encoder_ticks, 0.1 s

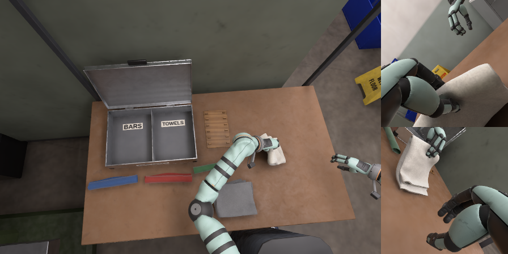R joints 102 96 -119 127 21 -2 70, 456 -240 962, 24 24 -94, 67 66 34, 28, tips 13 19 104, 18 60 105, 3 59 105. L joints 63 40 -42 84 121 -66 -27, 550 25 969, 6 -36 -93, -12 92 -37, 4, tips 13 -26 106, 18 -43 106, 3 -43 105. Torso joints 237. Base. Camera 339 402 1891, 34 -4 -94, -9 -100 0
3212,3142,699,3488,2285,2024,2842,28,13,19,104,18,60,105,3,59,105,2767,2501,1569,3000,3419,1300,1737,4,13,-26,106,18,-43,106,3,-43,105,237,0,0,2048

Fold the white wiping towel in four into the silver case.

3212,3142,699,3488,2284,2024,2842,28,12,18,104,18,60,105,3,59,105,2845,2521,1530,3026,3372,1300,1875,0,18,-65,86,15,-18,92,4,-32,99,237,0,0,2048
